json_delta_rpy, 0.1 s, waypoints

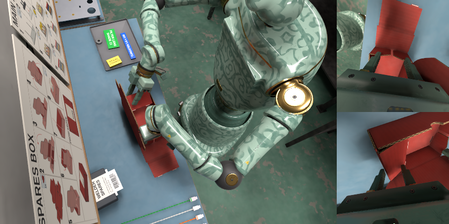R 552 -24 67, 49 35 -80, -19 94 30, 44. L 516 163 72, 1 0 -100, 99 11 1, 65. Base. Camera 649 414 993, -22 -34 -92, -94 31 11

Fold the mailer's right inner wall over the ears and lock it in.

{"right": {"position": {"x": 4.4, "y": 1.6, "z": -18.4}, "rotation": {"roll": -11.0, "pitch": -7.4, "yaw": -3.6}, "grip": 0.32}, "left": {"position": {"x": -0.5, "y": 0.0, "z": -14.2}, "rotation": {"roll": 0.2, "pitch": 1.3, "yaw": -0.1}, "grip": 0.60}, "base": {"forward": 0.1, "left": 0.1, "turn_left": 0.0}}
